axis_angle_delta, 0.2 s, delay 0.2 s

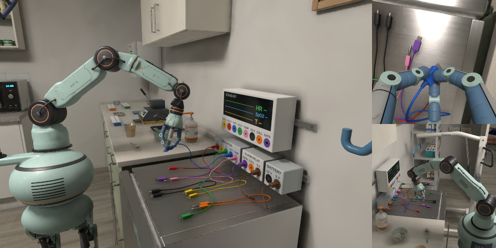R -278 -489 133, -5 30 -95, 93 -32 -15, 11, tips 0 -16 146, 6 4 142, -15 9 146. Base. Camera -1229 -205 483, 90 -35 -24, -37 -93 0

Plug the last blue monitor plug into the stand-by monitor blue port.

position: -1.6 -4.3 2.3; rotation: -0.49 0.14 -0.86 30.6; gripper: 0.0; thumb: 0.0 0.7 -0.3; index: 0.1 0.0 0.0; middle: 0.6 -0.9 -0.4
